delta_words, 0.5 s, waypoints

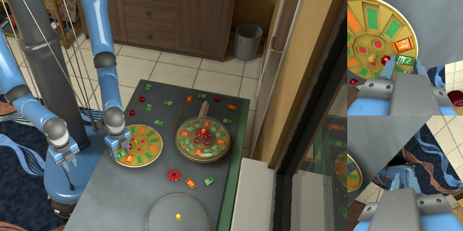R -394 1090 723, 0 100 0, -75 0 -66, 23. L -215 1145 822, 0 100 0, -72 0 -70, 50. Base. Camera 1211, 0 74 67, 100 0 0

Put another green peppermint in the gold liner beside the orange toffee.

R right 0 L right 13 up 40 away 6 tipaway 0 close 17
